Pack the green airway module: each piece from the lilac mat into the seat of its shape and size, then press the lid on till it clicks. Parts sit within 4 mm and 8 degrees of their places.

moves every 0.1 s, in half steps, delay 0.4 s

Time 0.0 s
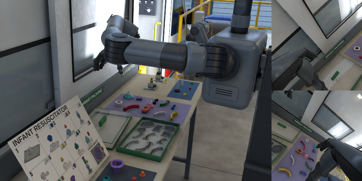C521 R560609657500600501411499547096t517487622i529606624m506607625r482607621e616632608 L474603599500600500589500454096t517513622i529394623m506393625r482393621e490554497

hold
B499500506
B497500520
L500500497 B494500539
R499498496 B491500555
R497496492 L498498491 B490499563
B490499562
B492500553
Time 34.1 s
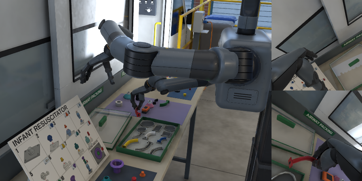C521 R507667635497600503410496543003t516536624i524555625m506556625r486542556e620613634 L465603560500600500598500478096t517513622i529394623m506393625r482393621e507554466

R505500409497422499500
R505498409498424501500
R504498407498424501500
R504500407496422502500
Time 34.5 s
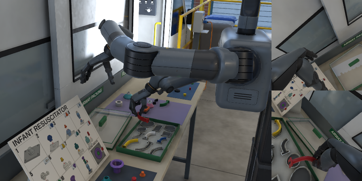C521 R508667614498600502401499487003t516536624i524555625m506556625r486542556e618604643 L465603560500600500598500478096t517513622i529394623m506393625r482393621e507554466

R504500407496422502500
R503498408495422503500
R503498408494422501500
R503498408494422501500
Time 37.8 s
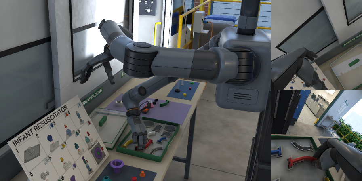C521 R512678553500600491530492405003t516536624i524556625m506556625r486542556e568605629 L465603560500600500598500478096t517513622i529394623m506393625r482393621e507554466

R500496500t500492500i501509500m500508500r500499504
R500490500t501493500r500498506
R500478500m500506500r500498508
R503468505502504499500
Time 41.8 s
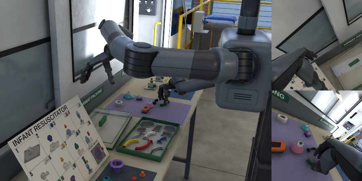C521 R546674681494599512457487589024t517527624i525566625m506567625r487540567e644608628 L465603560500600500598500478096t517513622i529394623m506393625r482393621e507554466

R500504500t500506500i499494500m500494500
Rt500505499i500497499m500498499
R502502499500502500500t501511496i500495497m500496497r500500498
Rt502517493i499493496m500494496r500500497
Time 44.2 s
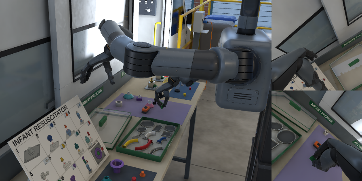C521 R542668646511599498405511528004t517536624i524555625m506557624r487542557e644583643 L465603560500600500598500478096t517513622i529394623m506393625r482393621e507553466

R488498391499422498500
R488498391498422501500
R487498389495422503500
R488500391492422506500
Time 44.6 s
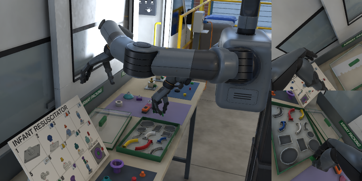C521 R539668623519598507406520473004t517536624i524555625m506557624r487542557e630574651 L465603560500600500598500478096t517513622i529394623m506393625r482393621e507553466

R489500392490422507500
R489498392486422507500
R488498395482424504500
R487500398481426502500
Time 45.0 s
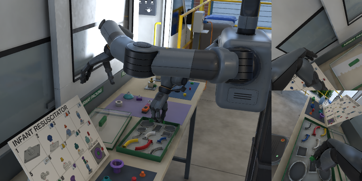C521 R537668600512598514435518426004t517536624i524555625m506557624r487542557e618580653 L465603560500600500598500478096t517513622i529394623m506393625r482393621e507553466

R485500399479426501500
R487502407479432499500
R489508421481442498500
R492516446488460497500
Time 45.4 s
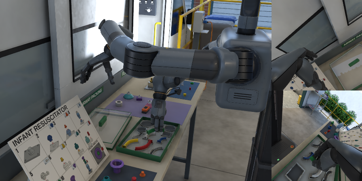C521 R534668578501600507485507401004t517536624i524555625m506557624r487542557e604591650 L465603560500600500598500478096t517513622i529394623m506393625r482393621e507553466

R497524475495480498500
R499522494
hold
hold
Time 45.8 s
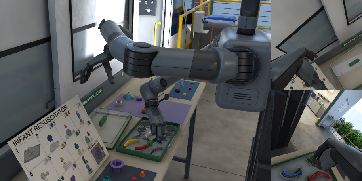C521 R532670559501600493531493405004t517536624i524555625m506557624r487542557e586601642 L465603560500600500598500478096t517513622i529394623m506393625r482393621e507553466

hold
hold
hold
hold
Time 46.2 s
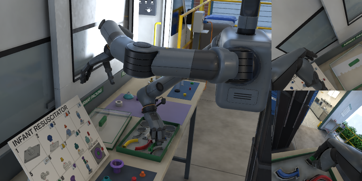C521 R532673557502600492536492407004t517536624i524555625m506557624r487542557e582604638 L465603560500600500598500478096t517513622i529394623m506393625r482393621e507553466

hold
R502508499498502501500
R502516499498504501500
R502520499500504500500
R500518500
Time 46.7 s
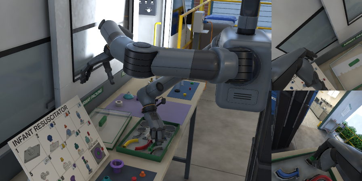C521 R531673557502600492536492407004t517536624i524555625m506557624r487542557e582604638 L465603560500600500598500478096t517513622i529394623m506393625r482393621e507553466

R500514500
R500510500
hold
R500502500
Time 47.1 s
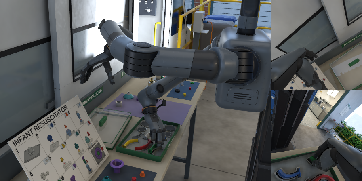C521 R532676557502600492534491406004t517536624i524555625m506557624r487542557e583605638 L465603560500600500598500478096t517513622i529394623m506393625r482393621e507553466

hold
hold
Rt502513496i499492497m500496498r500501500
R500502500t501504499i500497499m500498499
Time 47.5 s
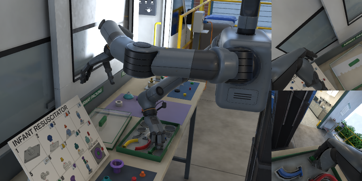C521 R532678557502600492534492406004t517536624i524555625m506557624r487542557e583606637 L465603560500600500598500478096t517513622i529394623m506393625r482393621e507553466

Rt500499500i500501500m500501500r500499500
Rt500499500r500499500
Rt500499500i500502500m500502500
R500500500t500498500i500503500m500503500
R502498499t500495499i501508499m500507500r500500502
R502492499t500490499i501511499m500512500r500499505
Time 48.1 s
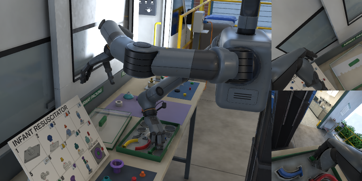C521 R532678557502600492534492406006t517535624i524556625m506558624r486542557e583606637 L465603560500600500598500478096t517513622i529394623m506393625r482393621e507553466

R500478500t500493500i501509500m500507501r500498506
R499464507500506500500r500499506
R495466536500528500500m500499500r500500505
R492476566500550500500
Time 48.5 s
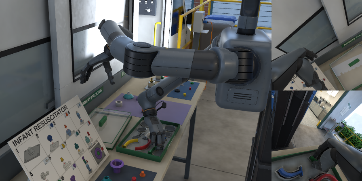C521 R532678557502600492534492406012t517532624i525560625m506561624r487542557e583606637 L465603560500600500598500478096t517513622i529394623m506393625r482393621e507554466

R490488591500566500500r500500502
R488496601500574500500
R486500606500576500500r500500501
R485500604500574500500
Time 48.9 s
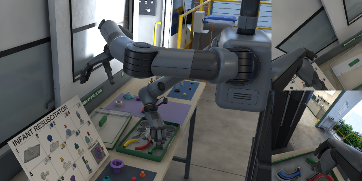C521 R531672560501600492525492404027t517525624i525568625m506568625r487540564e586603641 L465603559500600500598500478096t517513622i529394623m506393625r482393621e507553466

R484500605502574499500
R484500605502572499500
R485502607502568499500
R485502607503564501500
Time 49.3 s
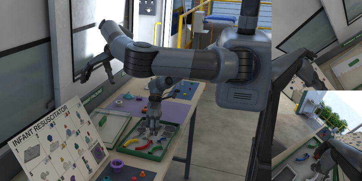C521 R528670580497600492474492404027t517525624i525568625m506568624r487540566e605593649 L465603560500600500598500478096t517513622i529394623m506393625r482393621e507554466

R485502607503562501500
R485502607500562500500
R485502607500560500500e547542473
R483502608502556499500e536550469
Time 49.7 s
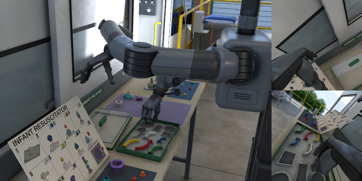C521 R525670603495600495429493430027t517525624i525568625m506568624r487540567e617584652 L465603560500600500598500478096t517513622i529394623m506393625r482393621e507554466

R484502610504552498500
R484502610502550499500
R485502609502548499500
R485502607502544499500
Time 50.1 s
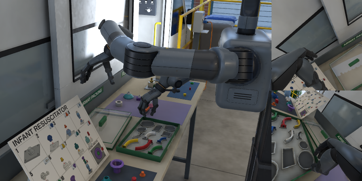C521 R521670626493600497405492469027t517525624i525568625m506568624r487540567e627588648 L465603560500600500598500478096t517513622i529394623m506393625r482393621e507554466

R483502608502540499500
R483502608502538499500
R483502608502534499500
R482502606502530499500
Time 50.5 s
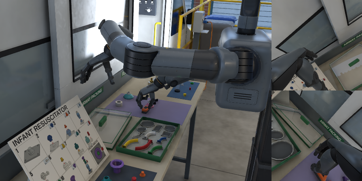C521 R518670650493600500400493505027t517525624i525568625m506568624r487540567e630596644 L465603560500600500598500478096t517513622i529394623m506393625r482393621e507553466

R482500606502524499500
R483500603500520500500
R486500591500514500500
R490502576502510499500
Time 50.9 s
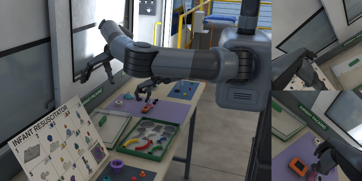C521 R514670673494600502406493532027t517525624i525568625m506568624r487540567e624601643 L465603560500600500598500478096t517513622i529394623m506393625r482393621e507553466

R492504553502506499500
R495504531
R498502514
hold
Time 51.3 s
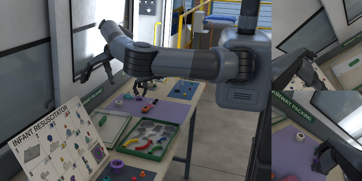C521 R511670695494600502412494546027t517525624i525568625m506568624r487540567e613601645 L465603560500600500598500478096t517513622i529394623m506393625r482393621e507553466

hold
hold
hold
R502516499t500506500i500495500m500495500
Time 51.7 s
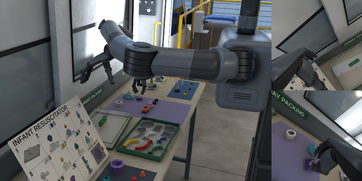C521 R510670703494600503413494549027t517525624i525568625m506568624r487540567e607600645 L465603560500600500598500478096t517513622i529394623m506393625r482393621e507553466

R502530499
R502532499t500506500i499494500
R500522500t500505500i499494500m500495500
R499512498t500505500i499494500m500495500
Rt500505500i499494500m500495500
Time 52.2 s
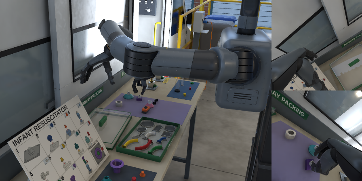C521 R510672703494600503413493549025t517526624i525568625m506567624r487540567e607601645 L465603560500600500598500478096t517513622i529394623m506393625r482393621e507553466

Rt500506500m500495500 L500500500
Rt501504499i500497499m500498499
Rt501510497i500495498m500496498r500500498
Rt502516494i499493497m500494496r500500497
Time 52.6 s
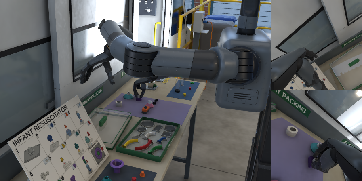C521 R510676703494600503413493549012t516532624i525560625m506560625r487540567e605603644 L465603560500600500598500478096t517513622i529394623m506393625r482393621e507553466

Rt502517494i499492497m500493497
Rt502517494i499490496m500491496r500500497
R502500499t502515495i499490497r500500497
R502490499
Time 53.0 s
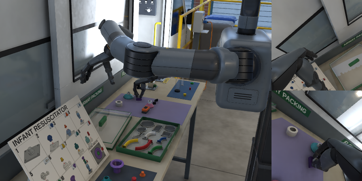C521 R510676703494600503413493549008t516534624i524558625m506559625r487540566e605603644 L465603560500600500598500478096t517513622i529394623m506393625r482393621e507553466

R502476499499502498500t501513496i499492498m500492497r500500497
R504454489t501511497i499493498m500494498
R510444469500502500500r500500497
R518446440500506500500t501512496r500501497
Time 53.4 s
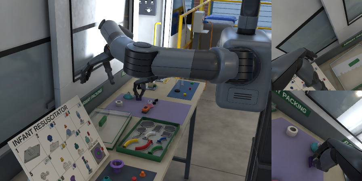C521 R510676703494600503413493549006t517536624i524558625m506559624r487540562e605603644 L465603560500600500598500478096t517513622i529394623m506393625r482393621e507553466

R528460414500508500500t502514495m500493497
R529478398500510500500t502516495i499492497
R531492392500510500500t502517494m500492496r500501499
R531498392500510500500
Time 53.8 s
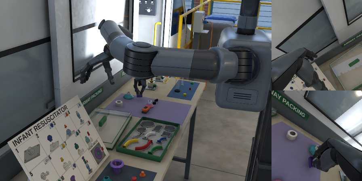C521 R511668700495600503413494550007t516535624i524557625m506559625r487540559e611600645 L465603560500600500598500478096t517513622i529394623m506393625r482393621e507553466

R532500394500510500500r500501499
R532500394498510501500e543524464
R532500394498510501500e538522464
R532500391499510498500e534526459
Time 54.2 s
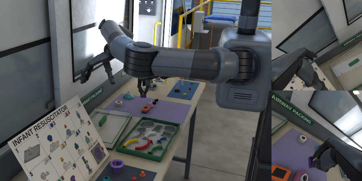C521 R517662680495600504417494555006t516535624i524557625m506559625r487542557e626603641 L465603560500600500598500478096t517513622i529394623m506393625r482393621e507553466

R533500393499510498500e529526458
R532500394500510500500e526526457
R532500394500510500500e523524456
R532500394497510499500e518524454
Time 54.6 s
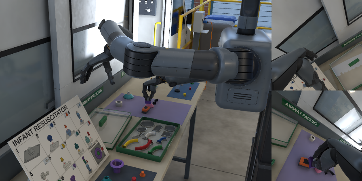C521 R524662657495600504422493562006t516535624i524557625m506558624r486543556e636608633 L465603560500600500598500478096t517513622i529394623m506393625r482393621e507554466

R532502396497510499500e515524453
R532502394500510500500e513524452
R532500394500510500500e510522451
R532500394497510499500e507522450
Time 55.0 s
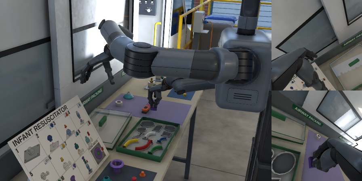C521 R531662635495600505427493568006t516535624i524557625m506558624r486543556e642614623 L465603560500600500598500478096t517513622i529394623m506393625r482393621e507554466

R531506399497510499500e505520451
R528516414500508500500e504516458
R520528435500506500500
R511532464
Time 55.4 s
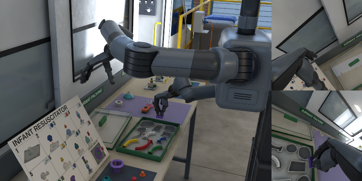C521 R538662612495600505432493573006t516535624i524557625m506558624r486543556e645619613 L465603560500600500598500478096t517513622i529394623m506393625r482393621e507553466

R504530485
R501518497
hold
R502500499
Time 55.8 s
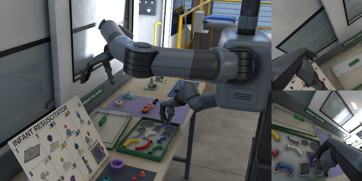C521 R544666594496600505437493578006t516535624i524557625m506558624r486543556e646622604 L465603560500600500598500478096t517513622i529394623m506393625r482393621e507554466

hold
R500500500
hold
hold
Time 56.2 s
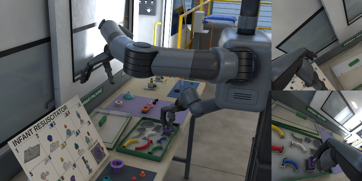C521 R544670592496600504438494578006t516535624i524557625m506558624r486543556e646623603 L465603560500600500598500478096t517513622i529394623m506393625r482393621e507554466

hold
R502508499500504504500
R502516499502506508500
R502520499
R502520499
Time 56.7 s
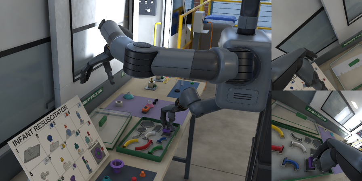C521 R544670592496600504437494578006t516535624i524557625m506558624r486543556e646623603 L465603560500600500598500478096t517513622i529394623m506393625r482393621e507554466

R500518500
R500514500
hold
hold
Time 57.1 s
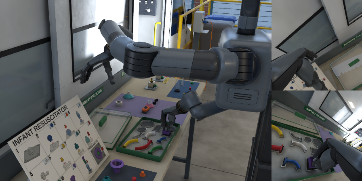C521 R544673592493600505440491579006t516535624i524557625m506558624r486543556e647622602 L465603560500600500598500478096t517513622i529394623m506393625r482393621e507554466

hold
Rt501508497i500495498m500496498
Rt500499500i500499500m500499500
Ri500501500m500501500
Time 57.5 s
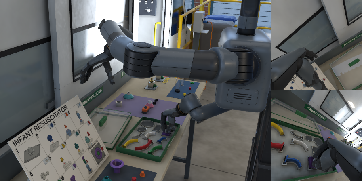C521 R544676592493600505440491579006t516535624i524557625m506558624r486543556e647622602 L465603560500600500598500478096t517513622i529394623m506393625r482393621e507554466

R500498500t500499500i500502500m500502500
Rt500499500i500503500m500503500
Rt500498500i500503500m500503500
R500496500t501492500i501510500m500509500r500499504
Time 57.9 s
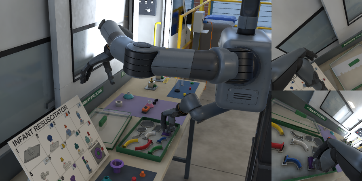C521 R544675592493600505440491579009t516533624i524558625m506559625r486543556e647622602 L465603560500600500598500478096t517513622i529394623m506393625r482393621e507554466

R500492500t501488500i501513500m500513500r500499505
R500478500t501488500i501513500r500499505
R496466506r500499506
R479468530500498500500r500499505e487502519
R458476556500496500500r500499504e471506532
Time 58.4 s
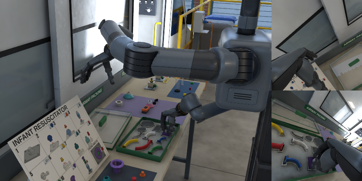C521 R544675592493600505440491579016t516530624i525563625m506564625r487542557e647622602 L465603560500600500598500478096t517513622i529394623m506393625r482393621e507554466

R443486576499496498500r500500502e462508536
R438494583499496498500e457508536
R437498586500494500500r500500501e455506539
R437500586500494500500e453502540
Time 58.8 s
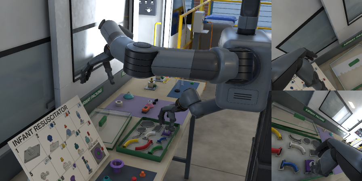C521 R543669594492600505439491579040t517519624i526575625m506575625r487541564e646622603 L465603559500600500598500478096t517513622i529394623m506393625r482393621e507554466

R437498586502496499500e450500539
R437498586502496499500
R437498586500496500500
R437498586500496500500
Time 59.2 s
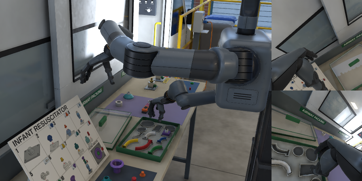C521 R530668611493600504436493577040t517518624i526575625m506575625r487540566e637624611 L465603560500600500598500478096t517513622i529394623m506393625r482393621e507554466

R438498585502494499500
R438498585e443486538
R436498584500496500500
R436498584500494500500
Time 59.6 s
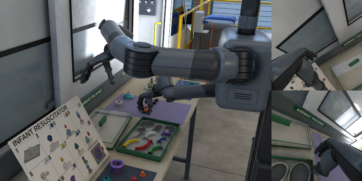C521 R516667630494600504434493575040t517518624i526575625m506575625r487540567e625624619 L465603560500600500598500478096t517513622i529394623m506393625r482393621e507554466

R437498586
R437500586502496499500
R436500584502494499500
R439500580
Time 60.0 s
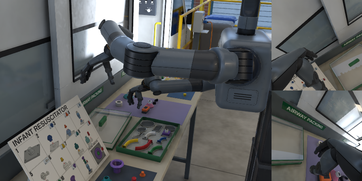C521 R502667648495600504431494572040t517518624i526575625m506575625r487540567e613621627 L465603560500600500598500478096t517513622i529394623m506393625r482393621e507554466

R449508569500496500500
R461518552
R479524530503498501500
R490524511503498501500
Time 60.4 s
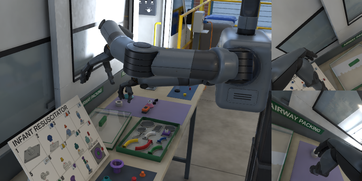C521 R489667666496600504428494569040t517518624i526575625m506575625r487540567e597617631 L465603560500600500598500478096t517513622i529394623m506393625r482393621e507554466

R498516501
hold
hold
hold
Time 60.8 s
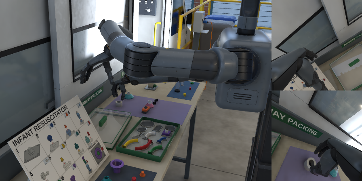C521 R480670678496600503427494568040t517518624i526576625m506575625r487540567e585613632 L465603560500600500598500478096t517513622i529394623m506393625r482393621e507554466

hold
R502504499t500496500i500503500m500504500
R504510498
R504520498
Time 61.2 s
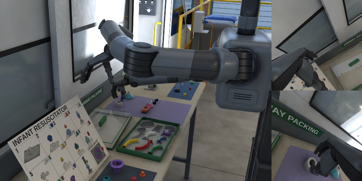C521 R480672679495600504427494568040t517518624i526576625m506575625r487540567e584613631 L465603560500600500598500478096t517513622i529394623m506393625r482393621e507554466

R502526499
R500524500
R500518500
R499510498
hold
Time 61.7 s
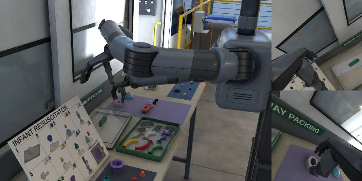C521 R480674678495600504427494568047t517515624i526578625m506578625r487540567e584614631 L465603560500600500598500478096t517513622i529394623m506393625r482393621e507554466

hold
hold
hold
Rt500504500i500496500m500497500
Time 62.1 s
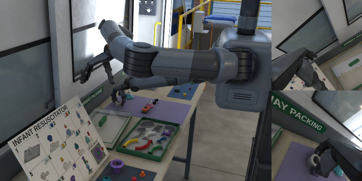C521 R480678678495600504427494568047t517515624i526578625m506579625r487540567e583614629 L465603560500600500598500478096t517513622i529394623m506393625r482393621e507554466

R500502500t500506500i499493500m500495500
Rt500506500m500495500
Rt500505500i499493500m500495500
Rt500499500i500497500m500495500
Rt500499500m500497500
Rt500507499i500495499m500498499r500500499
